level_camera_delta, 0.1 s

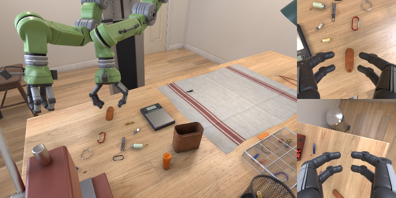R -354 353 414, -7 92 -38, -69 22 68, 21, tips 18 -20 130, 18 18 131, -18 18 131, -18 -18 131. L -151 406 509, 3 94 -33, -100 -1 -9, 56, tips 18 36 136, 18 -36 135, -18 -36 135, -18 36 136. Camera 454, 0 59 81, 100 1 0

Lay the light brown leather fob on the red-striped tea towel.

R500502496499501500497t500502500i500501500m500501500r500499500 L496505493499501499501t500500500i500500500m500500500r500500500
